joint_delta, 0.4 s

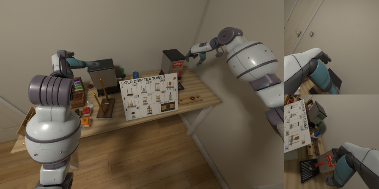R joints 66 51 -28 82 72 -69 -44, 837 -451 317, 30 -16 -94, 64 77 7, 34, tips 22 20 153, 22 95 154, 9 54 93. L joints 34 18 -8 144 -10 -86 95, 640 219 470, 85 -40 -33, -46 -88 -11, 119, tips 21 13 152, 30 -130 154, 6 -130 154. Torso joints 524. Base. Camera 161 -8 719, 68 -7 -73, -10 -100 0

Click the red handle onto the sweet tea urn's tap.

R494533520525527478503501t500500500i500500500m500500501 L500500499499499500500500 B500500500
